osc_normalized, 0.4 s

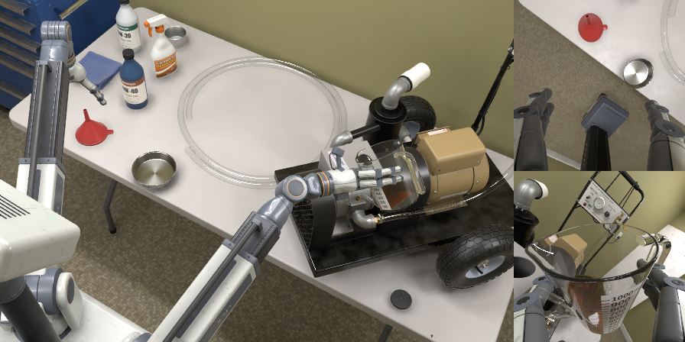R 713 -372 473, 76 -64 -9, -42 -60 68, 112, tips 0 -69 146, 12 61 147, -12 60 147. L 581 514 356, 0 0 -100, 54 -84 0, 126, tips 0 75 145, 12 -74 147, -12 -74 147. Camera -203 -505 1554, 55 29 -79, 50 -86 4

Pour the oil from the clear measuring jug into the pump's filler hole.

[0.027, -0.005, 0.008, -0.093, 0.032, 0.000, -0.55, 0.000, 0.000, 0.000, 0.000, 0.000, 0.000, 0.000, 0.000, 0.000, 0.000, 0.000, 0.000, 0.000, 0.000, 0.000, -1.00, 0.000, 0.000, 0.000, 0.000, 0.000, 0.000, 0.000, 0.000, 0.000]
